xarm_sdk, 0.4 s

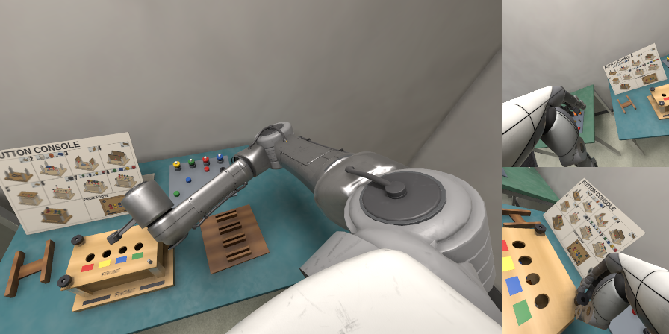R 544 -1 943, 0 0 -100, 99 11 0, 18, tips 15 30 134, 26 65 136, 7 65 135, -11 47 60. L 367 531 1379, 0 0 -100, -100 0 0, 104, tips 9 10 133, 25 -112 135, 7 -113 135, -11 -113 131. Base. Head -38 47. Camera 117 -46 1516, 53 -42 -73, -62 -79 0
right.set_servo_cartesian([543.9, -1.4, 943.4, 179.9, 0.0, 96.2])
right.set_gripper_position(149)
right.move_thumb(15.3, 30.3, 133.8)
right.move_index(25.6, 64.6, 135.9)
right.move_middle(6.6, 64.9, 135.0)
right.move_ring(-10.9, 46.8, 60.2)
left.set_servo_cartesian([367.2, 530.9, 1379.4, 179.9, -0.2, -90.1])
left.set_gripper_position(850)
left.move_thumb(8.8, 9.9, 133.1)
left.move_index(24.9, -112.5, 134.8)
left.move_middle(6.5, -112.6, 135.3)
left.move_ring(-11.4, -113.3, 131.3)
base.move(0.0, 0.0, 0.0)
head.move(-38.1, 47.0)

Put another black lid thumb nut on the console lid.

right.set_servo_cartesian([543.8, -2.0, 939.4, 179.9, -0.1, 96.2])
right.set_gripper_position(90)
right.move_thumb(15.3, 32.3, 133.4)
right.move_index(26.4, 63.5, 135.4)
right.move_middle(6.7, 64.3, 134.4)
left.set_servo_cartesian([367.1, 530.9, 1379.6, 179.9, -0.1, -90.1])
base.move(0.0, -0.1, 0.0)
head.move(-38.0, 47.0)
